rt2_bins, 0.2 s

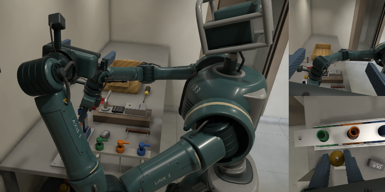R 547 17 192, 35 9 -93, 26 -97 0, 25. L 398 226 554, 5 -100 -7, -99 -4 -14, 110. Base. Camera 134 770 748, 18 -86 -47, -97 -24 6

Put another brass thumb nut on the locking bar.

0 128 128 128 128 128 128 254 128 128 128 128 128 128 0 137 136 143
